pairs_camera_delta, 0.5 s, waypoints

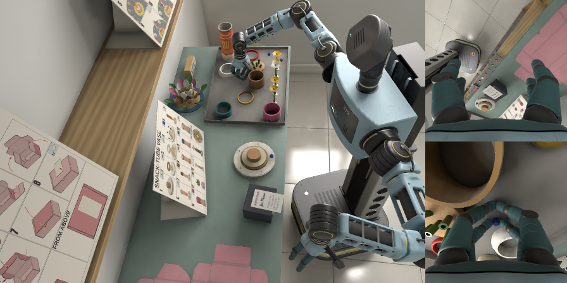R 151 -338 1857, 13 56 82, -86 47 -18, 0, tips 19 -6 131, 19 7 130, -19 14 131, -19 -14 131. L 294 314 1040, 14 56 81, -88 45 -16, 112, tips 19 66 131, 19 -66 131, -19 -66 131, -19 66 131. Base. Camera 1362, -14 -56 -81

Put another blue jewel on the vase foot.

R: position x=-7 y=-28 z=-41 rotation rx=-0.1 ry=-0.1 rz=-0.4 thumb thumb_x=+0 thumb_y=+2 thumb_z=-1 index index_x=+0 index_y=-4 index_z=-1 middle middle_x=+0 middle_y=-6 middle_z=-2 ring ring_x=+0 ring_y=+7 ring_z=-2 | L: position x=+0 y=+0 z=+0 rotation rx=+0.3 ry=+0.4 rz=+0.6 | base forward=+0 left=+0 turn_left=+0.0
